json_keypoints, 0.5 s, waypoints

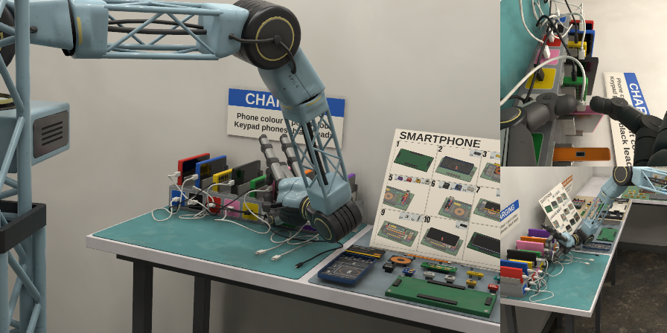R 750 -407 101, 78 63 3, -1 -3 100, 16, tips 0 -21 158, 30 125 157, 0 18 160, -30 125 157. Camera -939 -542 495, 97 10 -20, 12 -99 5
{"arm": {"points": [656.7, -481.7, 98.3, 750.4, -406.0, 83.5, 750.1, -407.2, 119.4], "thumb": [0.0, -21.0, 157.7], "index": [30.3, 125.2, 156.6], "middle": [0.0, 18.2, 159.7], "ring": [-30.3, 125.2, 156.5]}}

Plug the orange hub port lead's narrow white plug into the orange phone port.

{"arm": {"points": [629.5, -500.2, 97.5, 723.1, -424.4, 83.1, 722.8, -425.6, 118.3], "thumb": [0.0, -20.9, 157.5], "index": [30.3, 125.1, 156.8], "middle": [0.0, 18.4, 159.7], "ring": [-30.3, 124.3, 157.0]}}
